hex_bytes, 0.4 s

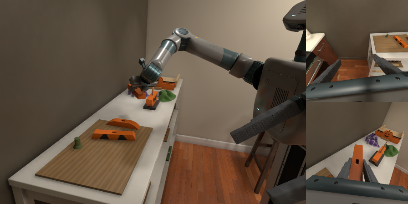R -77 305 1023, -32 54 78, 93 0 38, 40. L 168 173 244, -79 62 5, 6 -2 100, 128. Base. Camera 1356, 2 34 94, 100 -6 0

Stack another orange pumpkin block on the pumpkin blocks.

AE4B10A985C37F8967C69800800800800800800000800800800
